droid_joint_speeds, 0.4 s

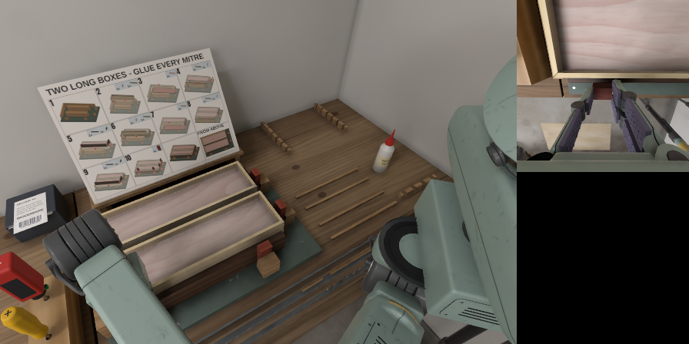R joints -72 109 77 96 69 99 16, 694 167 114, 2 -1 -100, -71 -71 0, 29. Torso joints 599. Base. Camera 414 300 693, 19 -67 -71, -96 -27 -1

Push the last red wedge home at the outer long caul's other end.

[0.00, -0.02, 0.02, 0.02, 0.02, -0.02, -0.01, 0.87, -0.001, 0.000, 0.000, 0.000]
